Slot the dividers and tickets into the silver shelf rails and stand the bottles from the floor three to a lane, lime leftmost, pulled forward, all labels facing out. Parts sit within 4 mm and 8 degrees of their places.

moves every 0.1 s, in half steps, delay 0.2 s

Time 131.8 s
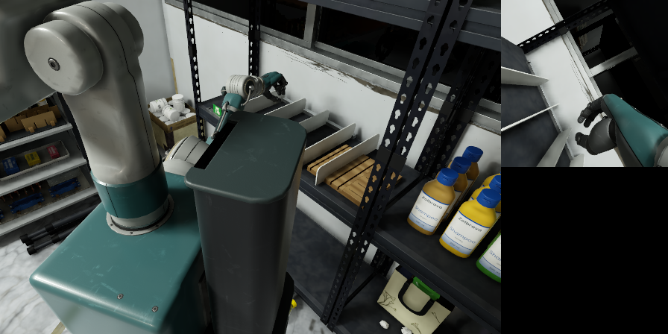C540 R530631505560575525529449581015t515532624i524562626m506562625r490540566l479539559e467654410

R518508490496494495500
R538520478493488489500
R562530465487482483500
R581534452481476482500
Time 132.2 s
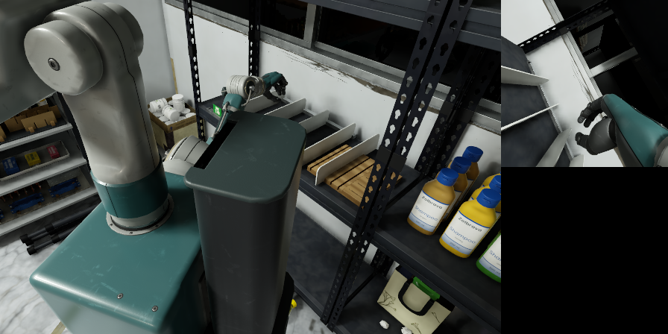C540 R532633503562574526526450583015t515532624i524562626m506562625r490540566l479539559e470656408

R592532445472474484500
R596524443469474486500
R596516438467474490500
R594512434466472494500
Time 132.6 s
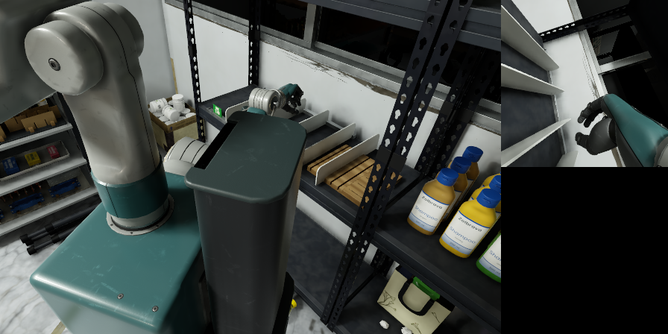C540 R550640493566571524505464593015t515532624i524562626m506562625r490540566l479539559e489662400

R591502431468468495500
R587494426471464497500
R581484417476456502500
R575480416479452504500
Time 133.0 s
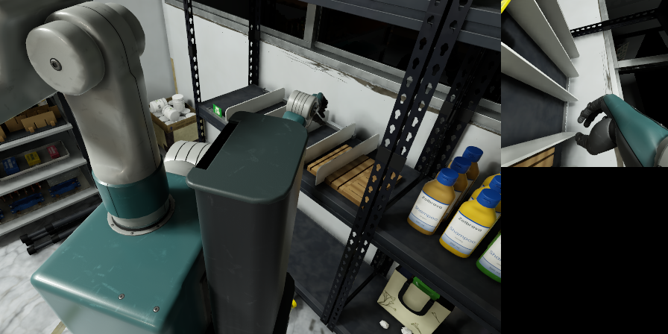C540 R570642478565573522481487597015t515532624i524562626m506562625r490540566l479539559e511659394

R565492424484454504500
R555512437488460505500e570470460
R539532460494472503500e554484448
R526544480496486502500e538494446
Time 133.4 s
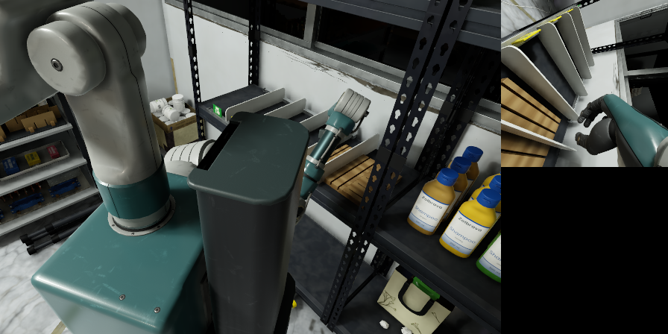C540 R585640462554578531450500586015t515532624i524562626m506562625r490540566l479539559e529652386

R513540494e518500464
R505528499
R500516500500500500500
R500508500
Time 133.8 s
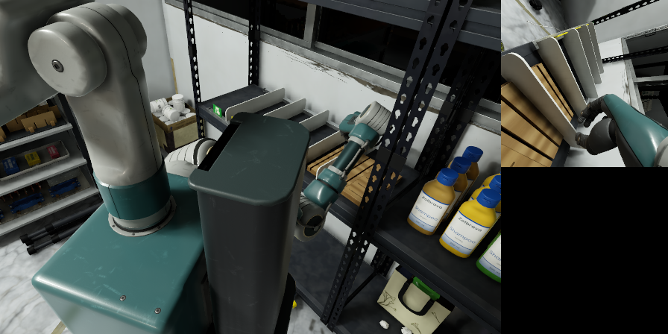C540 R590648458549580534441501581015t515532624i524562626m506562625r490540566l479539559e533652377

R497502501
hold
R498498499
hold
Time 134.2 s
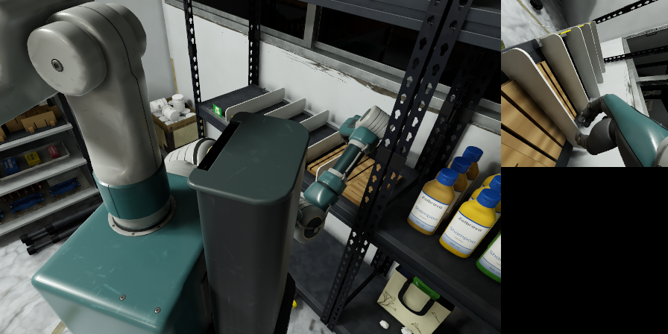C540 R590650458549580534441501581015t515532624i524562626m506562625r490540566l479539559e533652377

R498498499
R491502504
R482506510501498498500
R484520512499498497500
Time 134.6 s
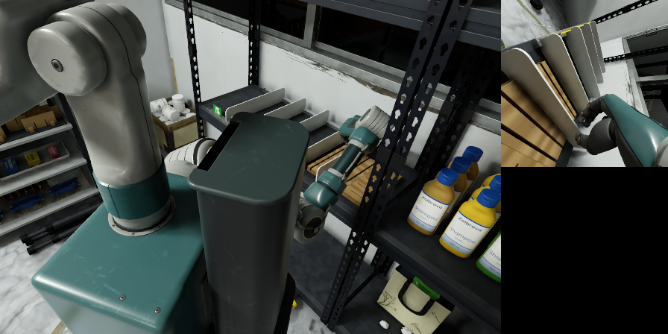C540 R591650458549580534441501581015t515532624i524562626m506562625r490540566l479539559e533652377

R491538504
R496544500
R498534499i500498500
R498520499t500505500i500494500m500495500
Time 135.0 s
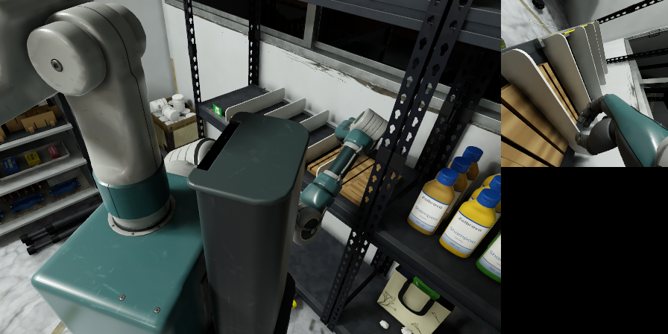C540 R588655460549580534441503580015t515532624i524562626m506562625r490540566l479539559e531654377

Ri500494500
Rt500505500i500493499m500495500
Rt500505500i500493500m500495500
Rt500500499m500495500
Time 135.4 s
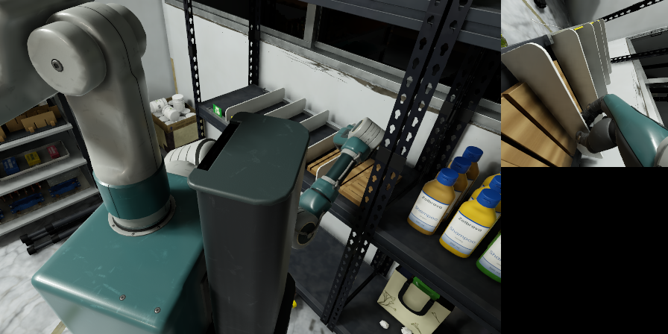C540 R588660460549580534441502580007t515536624i524557626m506558625r490540566l479539559e529656376

Rt500499499m500495500
Rt500506498i499496498m500499499
Rt501514496i498494497m500498498r500501498l500500498
R498482499t502520494i498492497m499496497r500500497
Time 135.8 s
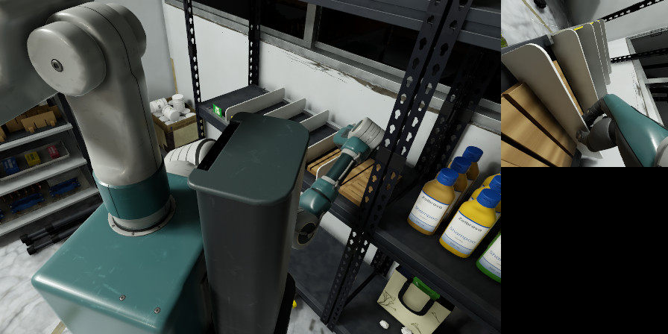C540 R588660460549580534441502580002t515535624i524552626m506553625r490540566l479539559e529656376

R497458498t502519494i497491497m499494497l501500497e510486515
R479436508500496500500t502517494i497489496m499493496r500500497e509482524
R448430525500490500500t502516494r500500497l501501498
R423432541502486501500r500500497l500500498
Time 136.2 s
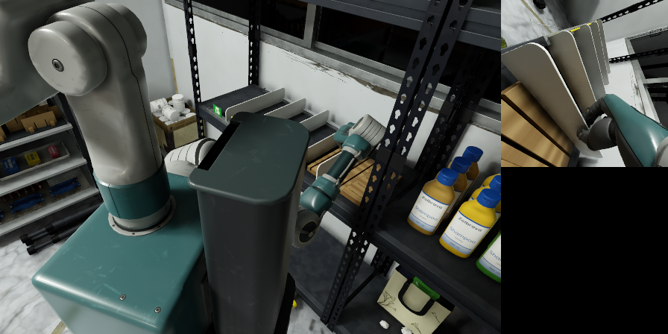C540 R588655461549580534440502580000t515539624i524552626m506554625r490540563l479539557e531654378

R407440548501484503500i496490496r500500497l500500498
R401448551499484502500e487486546
R400452553500482500500r500501497l500501498e482486550
R400454553502482501500
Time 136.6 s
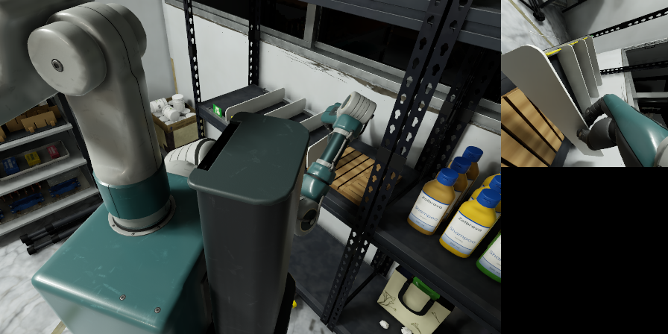C540 R573643469545580539433501574000t515539624i525552626m506554625r491540560l479539554e531651384

R398454552501482503500
R396460551501480503500r499501499l500501499
R395468552501480503500
R393476553501478503500
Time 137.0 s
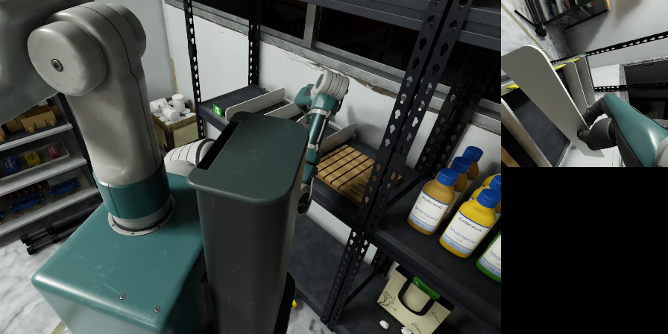C540 R549632483538581545423501564000t514539624i524552626m506554625r491541557l479540552e526647396

R391486552502476504500r500501499l500501499
R391498548502476504500
R393510544502476504500
R409518537501480503500
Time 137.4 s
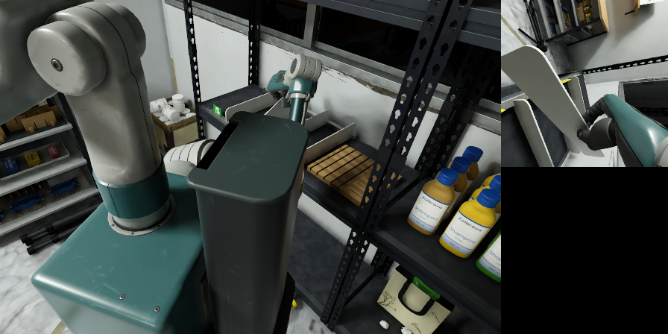C540 R529628493530581551414499552000t514539624i524552626m506554625r490542557l478542551e523644403

R431520527501484503500
R459514515502488504500
R482506503
hold
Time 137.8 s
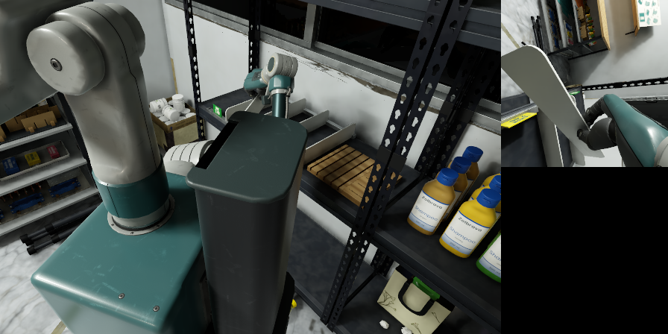C540 R509631502521581555408498539000t514539624i524552626m506554625r490542556l478542551e518643408

hold
hold
B502501499
B506504496
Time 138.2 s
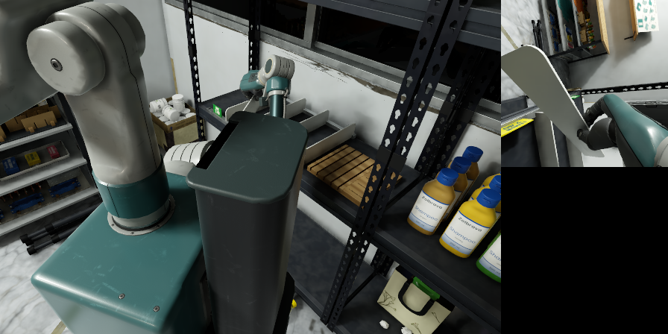C540 R507632503518581556407496536000t514539624i524552626m506554625r490542556l478542551e517644408

B512507492
B519511488
B525515484
B530518480
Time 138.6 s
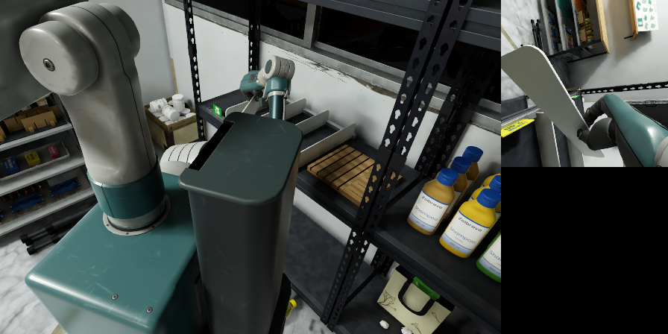C540 R507632502519581556407496537000t514539624i524552626m506554625r490542556l478542551e516644407

B535521476
B540524473
B545526470
B549528467
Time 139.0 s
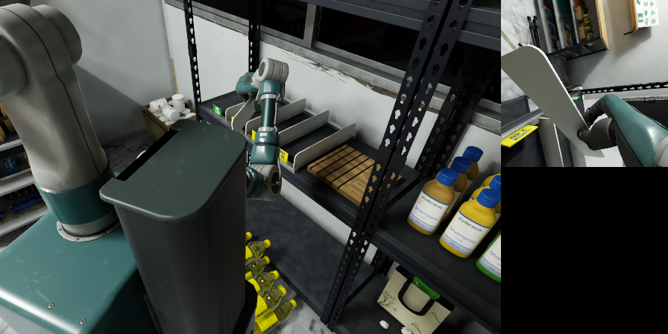C540 R503632496523581554410496544000t514539624i524552626m506554625r490542556l478542551e504644399

B553530464
B556532463
B558534461
B560535460
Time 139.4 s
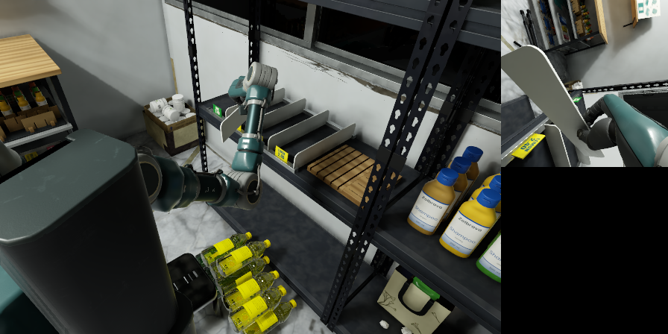C540 R498632490527581552414496551000t514539624i524552626m506554625r490542556l478542551e492644394

B562535458
B563535458
B563535458
B562535459
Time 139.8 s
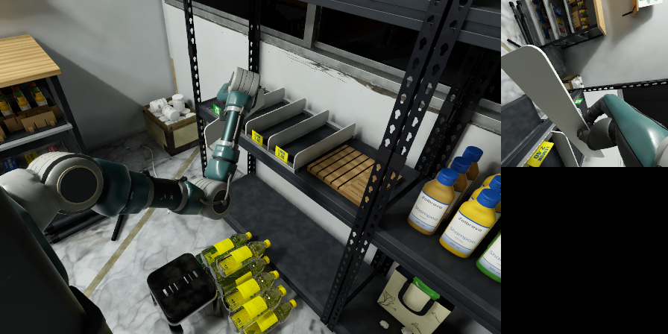C540 R489632480534581548422496563000t514539624i524552626m506554625r490542556l478542551e467644385

B561535459
B559534460
B557533461
B554531464
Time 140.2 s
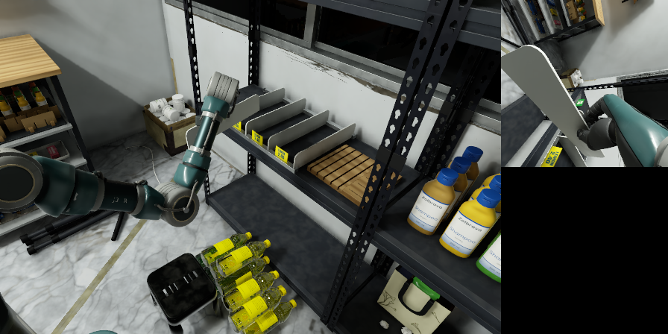C540 R480632472540581543431496572000t514539624i524552626m506554625r490542556l478542551e447644381

B551529466
B547527469
B542525471
B537522475
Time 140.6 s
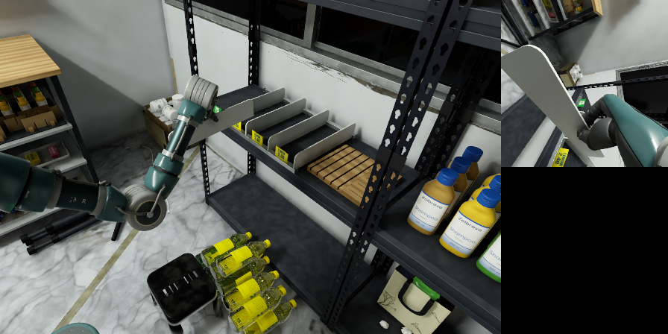C540 R471632467544581538439496579000t514539624i524552626m506554625r490542556l478542551e429644379

B532519478
B527516482
B521513485
B515509490
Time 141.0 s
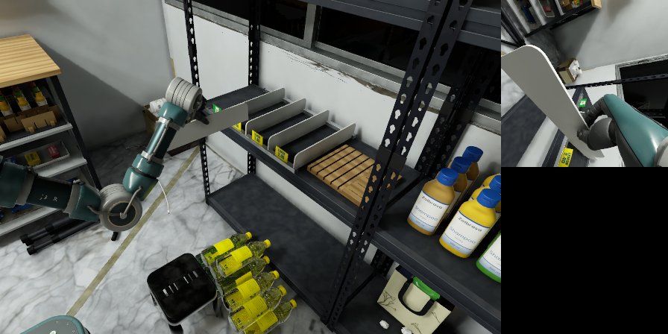C540 R465632463547581535445496583000t514539624i524552626m506554625r490542556l478542551e417644379

B509506494
hold
B505498497
B512493494
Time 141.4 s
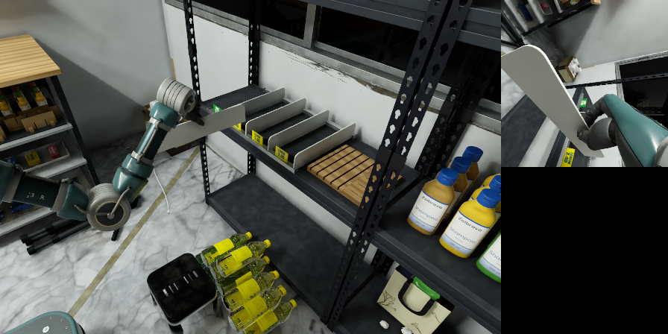C540 R462632462548581534447496585000t514539624i524552626m506554625r490542556l478542551e414644379

B522488489
R496500502498500499500 B530484486
B537481482
R497498501 B544477479
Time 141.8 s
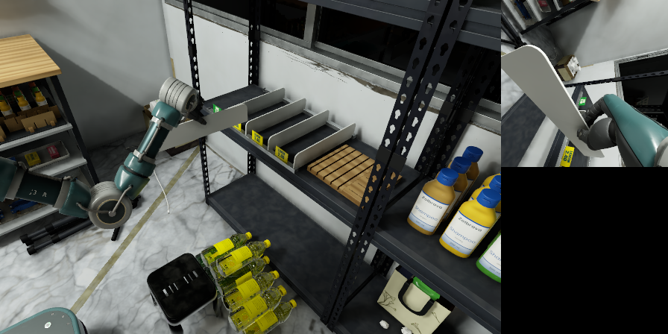C540 R464632465549581533449496586000t514539624i524552626m506554625r490542556l478542551e414644383

B549474475
B553471473
B556470472
B559468471
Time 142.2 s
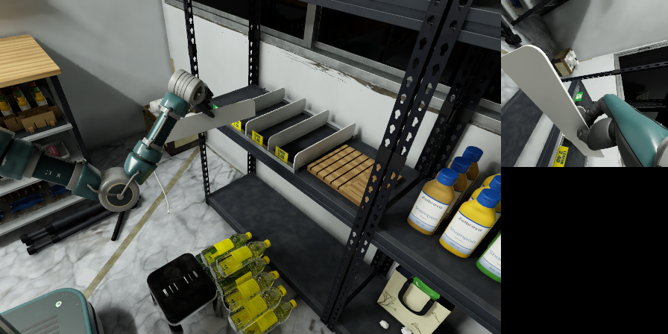C540 R471632476551581529454496589000t514539624i524552626m506554625r490542556l478542551e416644398

B561467470
B561467470
Rt502515494r500501500 B559468471
B557469472
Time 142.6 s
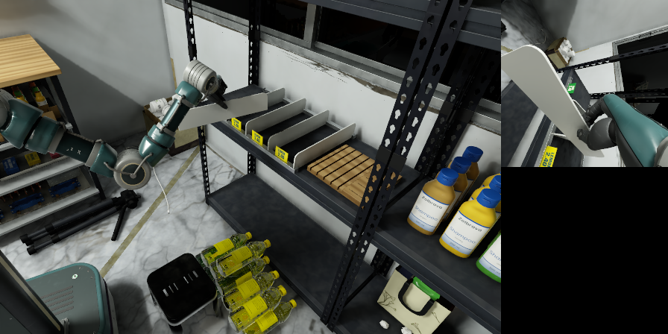C540 R483632494553581524463497593000t514539624i524552626m506554625r490542556l478542551e421644424

B553471473
B549473475
B544476478
B538480481
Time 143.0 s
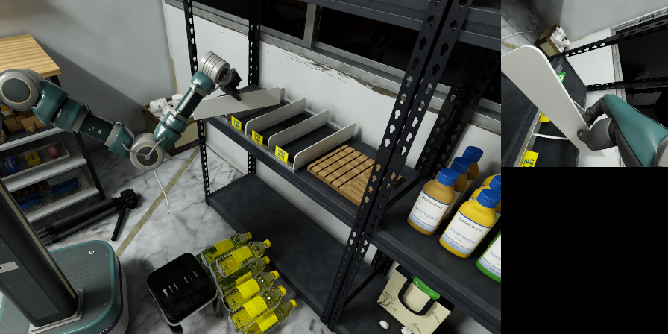C540 R494632507555581519471497596000t514539624i524552626m506554625r490543556l478542551e426644442

B531484484
B523488488
B515492493
B507497497
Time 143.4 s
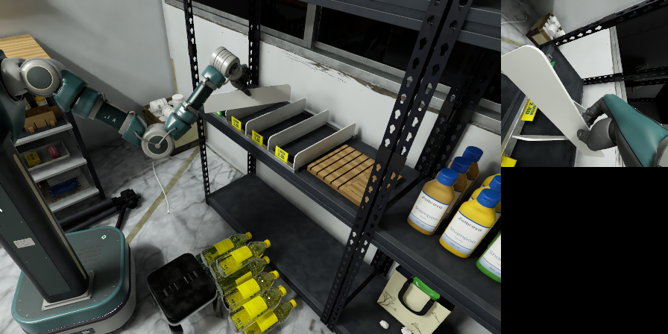C540 R501632515556581517476497597000t514539624i524552626m506554625r490543556l478542551e429644451

hold
hold
hold
hold
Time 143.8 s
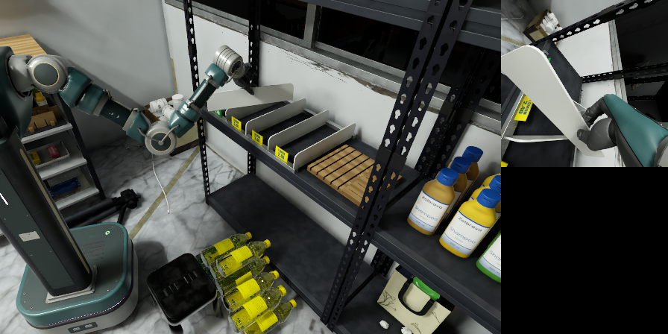C540 R503632517556581516477497597000t514539624i524552626m506554625r490543556l478542551e431644454

hold
hold
hold
R492498521500492500500
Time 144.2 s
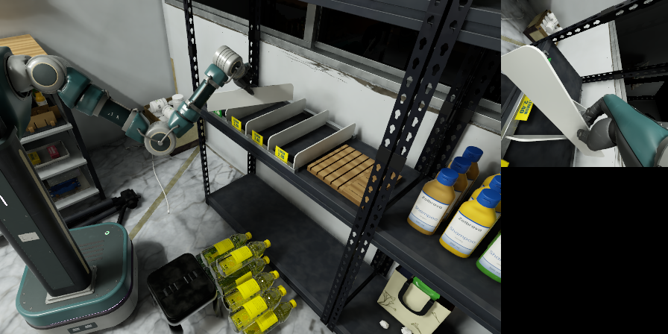C540 R503632517556581516477497597000t514539624i524552626m506554625r490543556l478542551e431644454

R488496544502484501500
R482498571503474499500
R478502589503466499500
R476512600502464501500
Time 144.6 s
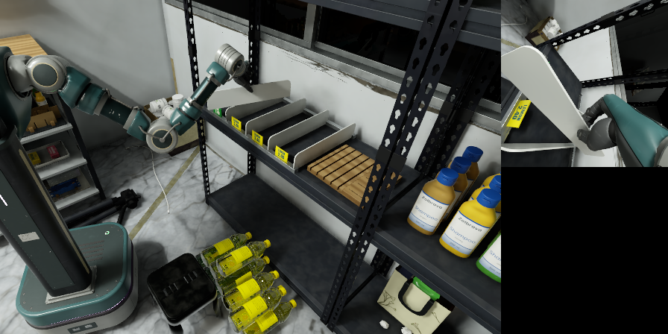C540 R502632526554581523466496594000t514539624i524552626m506554625r490543556l478542551e432641457

R475520601503464502500
R475534599504466500500
R476542597504472500500
R476538597504480500500
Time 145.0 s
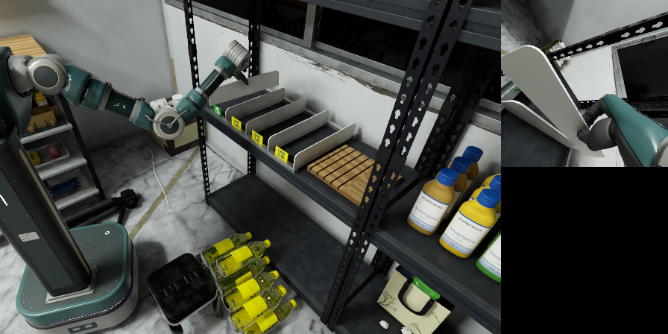C540 R498636546546581536445494584000t514539624i524552626m506554625r490543556l478542551e435636465

R476528600504486500500
R476524593504492500500
R479524580504496500500
R485532558503496499500
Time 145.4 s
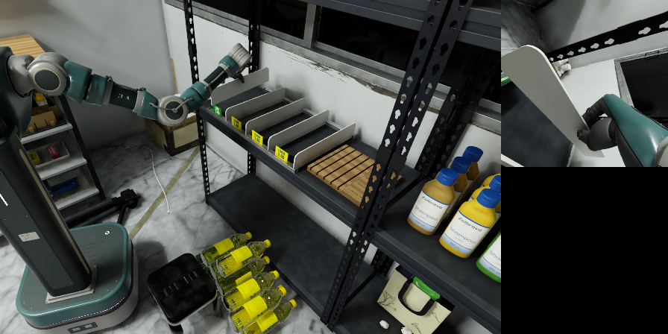C540 R493644568541580544434492575000t514539624i524552626m506554625r490543556l478542551e436631475

R489536538
R492532518
R494524506502500501500
R497514501
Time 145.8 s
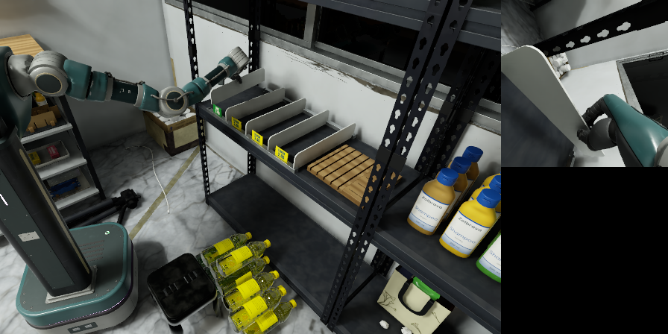C540 R491652580540580545433492574000t514539624i524552626m506554625r490543556l478542551e434629484

R497506498
hold
R498498496
hold
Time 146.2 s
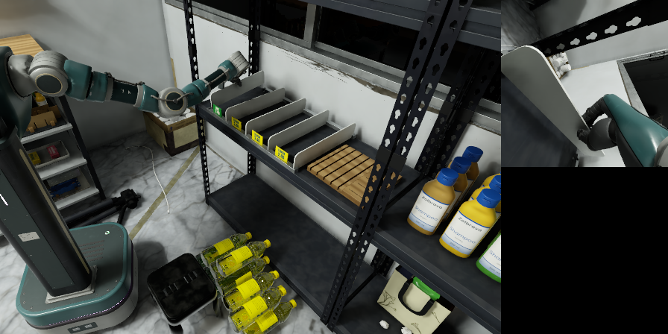C540 R491655580539580545433491574000t514539624i524552626m506554625r490543556l478542551e434629485

hold
hold
hold
R496496495
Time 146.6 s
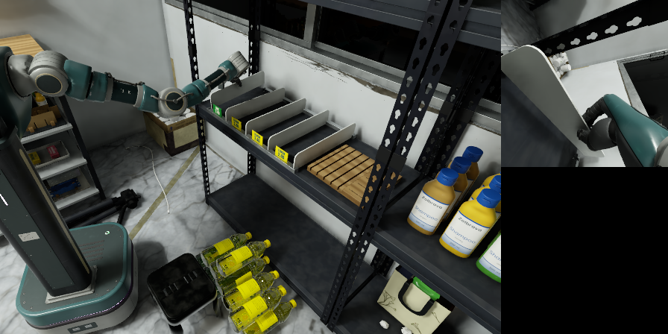C540 R491655580539580545433491574000t514539624i524551626m506554625r490543556l478542551e434629485

R497496494
R497496494
hold
hold
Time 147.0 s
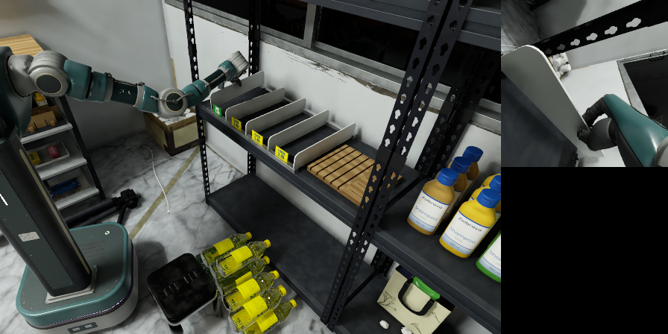C540 R491654580540580546433491574000t514539624i524552626m506554625r490543556l478542551e434630484

hold
R498498496502504501500
R498496496503508502500
R498496496503508502500
R497494498503508499500
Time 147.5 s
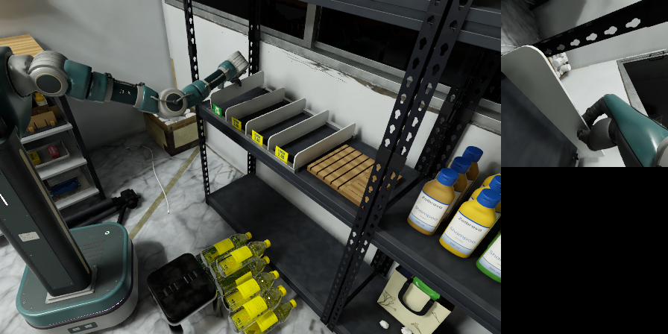C540 R491654580540580545434491574000t514539624i524551626m506554625r490543556l478542551e434630484

R495498497503510499500
R497498498502508501500
R499496497502504501500
hold
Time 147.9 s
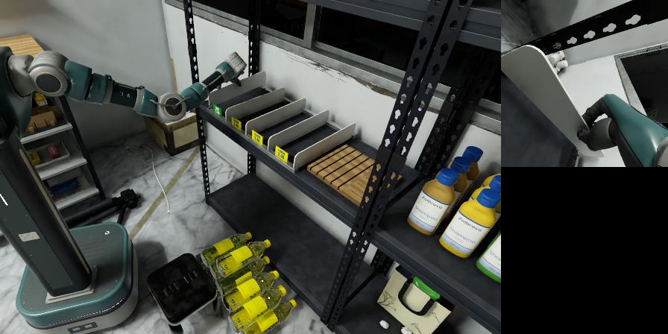C540 R490654580542579544439489578000t514539624i524551626m506554625r490543556l478542551e433633482

hold
hold
R498498496500502500500
R498502496
